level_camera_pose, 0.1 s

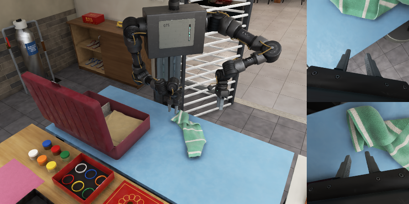R 100 1011 1306, 0 100 -2, 82 -1 -57, 38. L 393 942 1249, -4 96 -27, -8 27 96, 39. Base. Camera 1104, -2 58 81, 100 3 0
R525753577500600498582499443038 L598735562496596473492527596039 B500500500

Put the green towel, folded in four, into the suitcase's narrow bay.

R526754577500600500583500444038
